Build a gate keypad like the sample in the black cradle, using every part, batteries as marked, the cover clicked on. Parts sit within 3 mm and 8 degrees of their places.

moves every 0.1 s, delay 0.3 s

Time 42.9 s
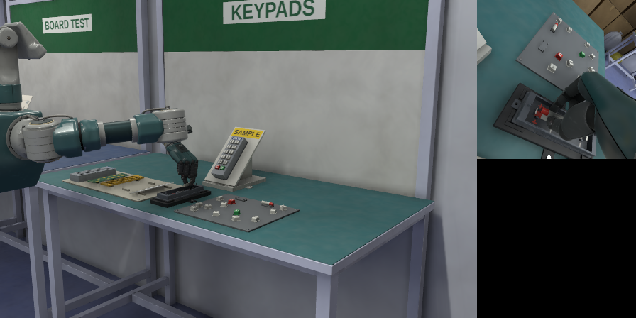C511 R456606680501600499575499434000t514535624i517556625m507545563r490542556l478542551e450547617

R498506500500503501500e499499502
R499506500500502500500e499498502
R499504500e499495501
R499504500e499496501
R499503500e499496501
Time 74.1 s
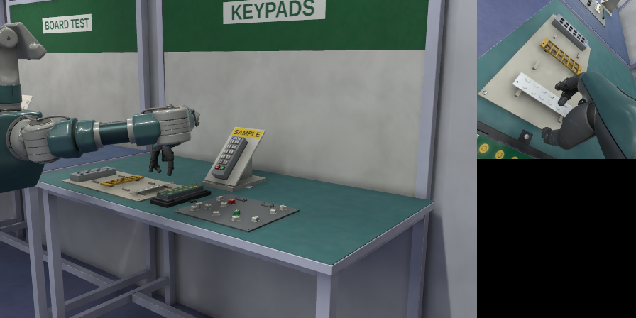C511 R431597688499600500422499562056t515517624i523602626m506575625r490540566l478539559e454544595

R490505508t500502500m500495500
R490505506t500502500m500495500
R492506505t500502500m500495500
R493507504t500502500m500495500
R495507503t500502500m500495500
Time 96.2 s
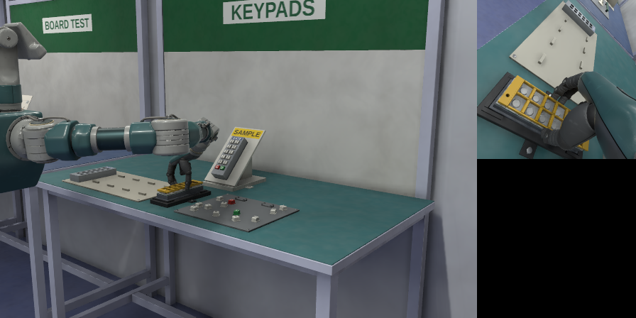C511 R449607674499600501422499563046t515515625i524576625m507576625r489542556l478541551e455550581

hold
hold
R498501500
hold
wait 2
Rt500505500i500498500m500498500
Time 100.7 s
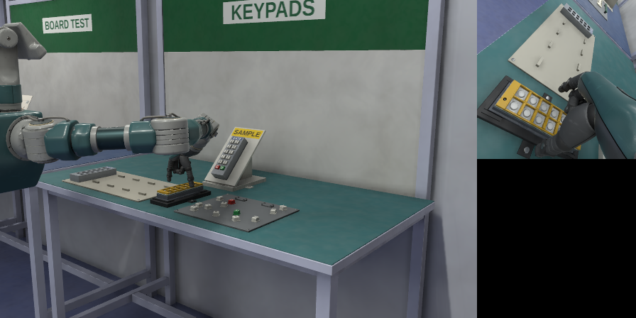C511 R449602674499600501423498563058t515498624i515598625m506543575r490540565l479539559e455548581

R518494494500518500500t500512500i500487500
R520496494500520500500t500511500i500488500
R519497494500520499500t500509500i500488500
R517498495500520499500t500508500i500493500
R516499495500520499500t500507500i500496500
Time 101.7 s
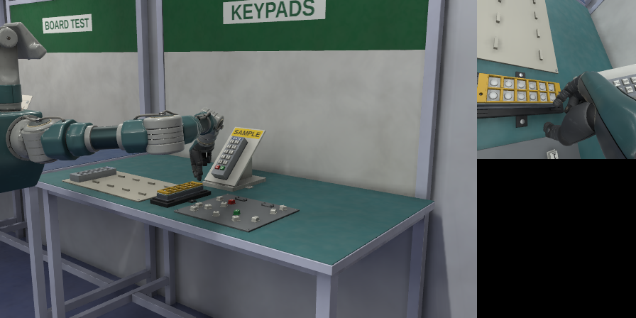C511 R466597669499600501473499596016t515525624i515568625m506543575r490540566l479539559e452546567

R516501495500521500500t500500501i500501500m500500501r500500501
R516501495499521500500m500500501
R515503496499520500500
R515505496500520500500
R515509495500520500500
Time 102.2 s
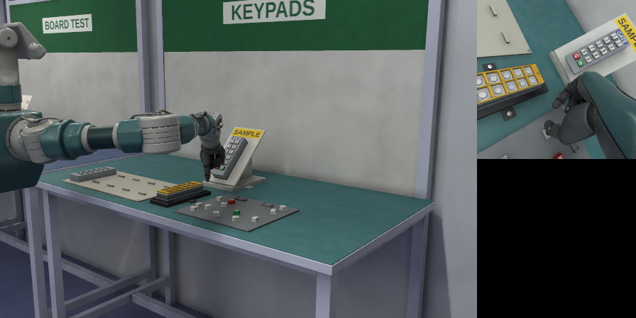C511 R476597666499600500512500599012t515527624i515566625m506543574r490540566l479539559e451545563

R513513495500520499500t500500499
R510515497500518499500e501500503
R506515498500515500500e501498504
R502513499500511500500
R500510500500507500500
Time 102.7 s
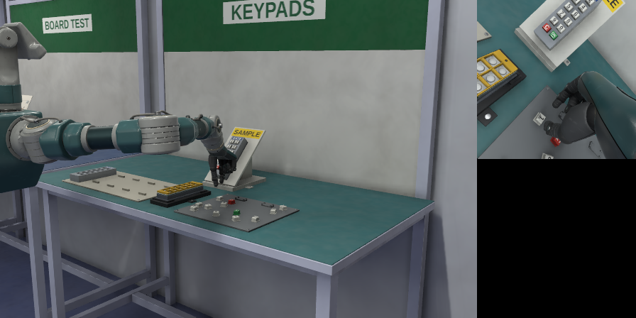C511 R484602664499600500547500588013t515527625i515566625m506543574r490540566l479539559e451545563

R499506500
R499502500
hold
hold
R494504502
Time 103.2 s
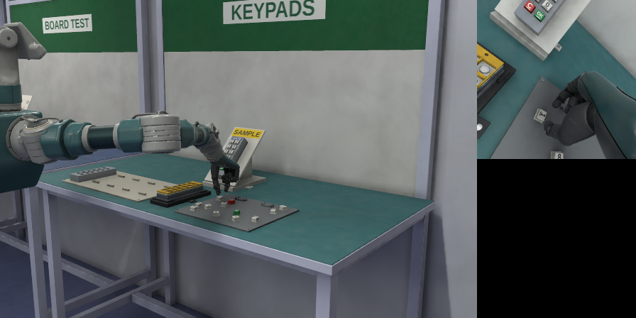C511 R486608664499600500559501580013t515527624i515566625m506543574r490540566l479539559e451545564

R491509504499500499500
R493510504
R496509502
R498506500
R498504500
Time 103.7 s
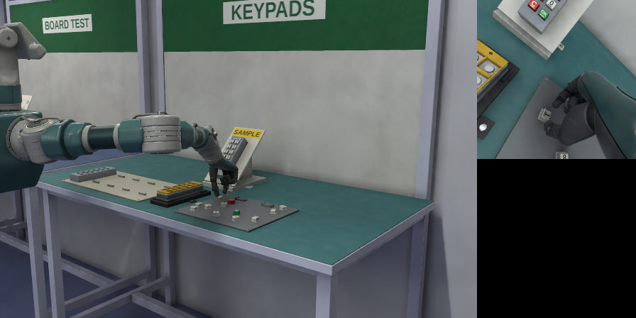C511 R484611665499600499560501580013t515527624i515566625m506543574r490540566l479539559e452546566

R499502500
hold
hold
Rt500502500i500499500
Rt500504500i500497500
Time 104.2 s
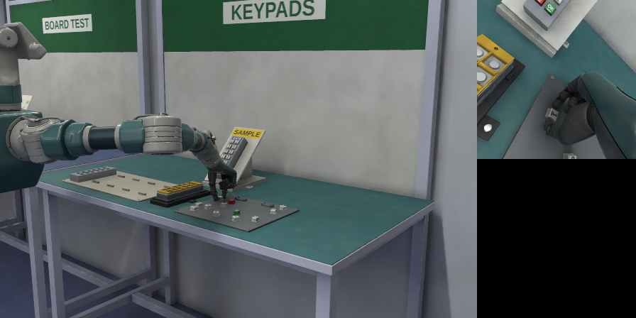C511 R484614665500600499559501580013t515527624i515566625m506543574r490540566l479539559e452546566

hold
Rt500504500i500497500
Rt500503500i500497500
Rt500503500
Rt500503500i500497500
Rt499500500i500499500
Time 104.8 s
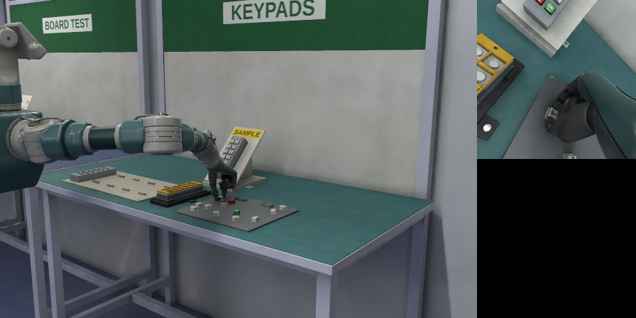C511 R484614665500600499559501580006t515532624i516563625m506543574r490540566l479539559e452546566

Rt500504499i500495499m500500499r500500499
Rt501508497i501491497m500500497r500500497l500500497
Rt501510497i501490497
Rt501511497i502490497m500500497r500500497l501500497
R498499500m500500497r500500497l501501498
Rm500500497l501501498
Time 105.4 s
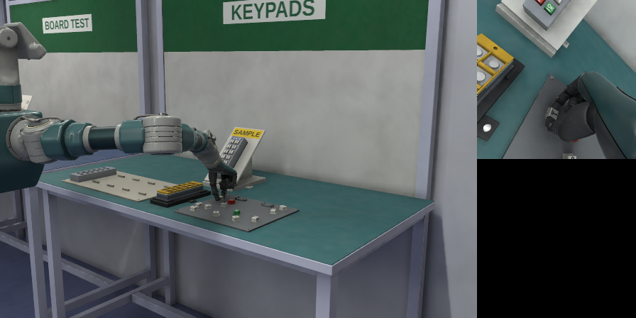C511 R484613665500600499559501580004t515533624i516561625m506543572r490540564l479539557e452546566

Rm500500497r500500497l500500498
R499498500m500500497l500500498
R499491500500498500500m500500497r500501497l500500498
R498481501500495500500
R494471503500484500500m500500497r500501498l500501498
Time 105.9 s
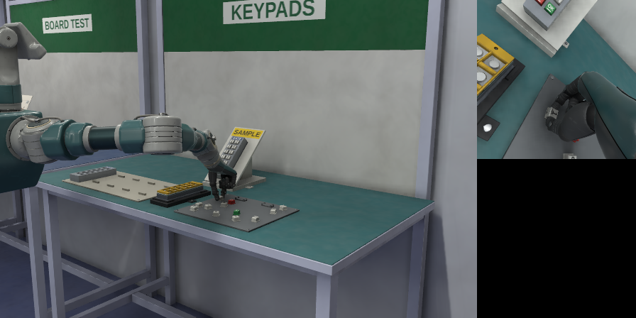C511 R483613665500600499559501580003t515534624i516561625m507544568r490540560l479540554e452546566

R489467507500472500500
R483471513500465500500m500501498r500501498
R478480517500462500500e504497516
R475489520500462500500e505498522
R474494521500462500500m500501499r500502499l500501500e506502528
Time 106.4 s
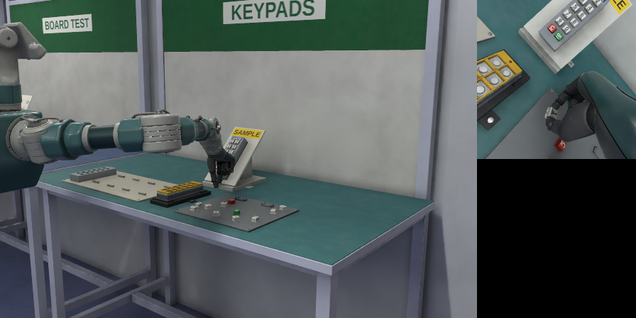C511 R480600668500600499527501596004t515534624i516561625m507544564r490541557l478541551e452545566

R474498521500462500500e506505533
R473500521500462500500e505505537
R471502522501462500500e504506541
R471504523501464500500e502508543
R478509517500474500500e500508534
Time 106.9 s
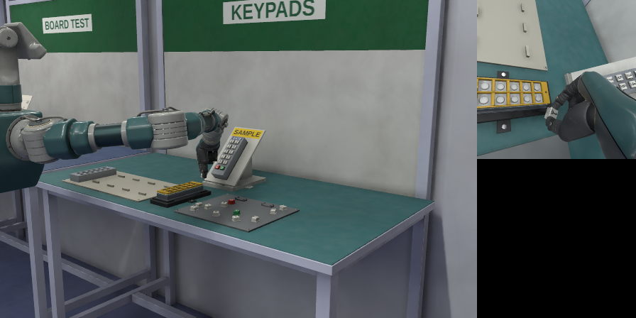C511 R466597679500600499457501590004t515534624i516561625m507545563r490543556l478542551e454545581

R486511510500484500500e499506522
R493507504500492500500
R497502501
hold
hold
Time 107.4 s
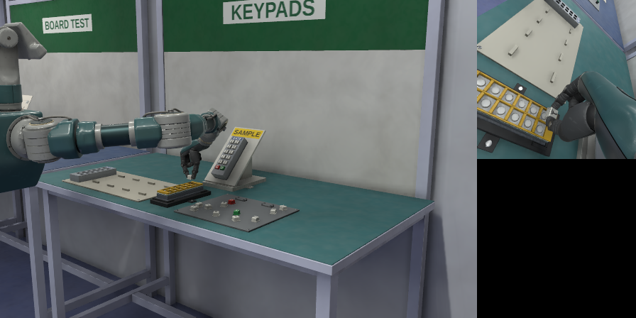C511 R457601687500600500424500565004t515534624i516561625m507545563r490543556l478542551e454548596

R499503499500501500500
R499507499
R499507500
R498505500
R498503500500501499500
hold
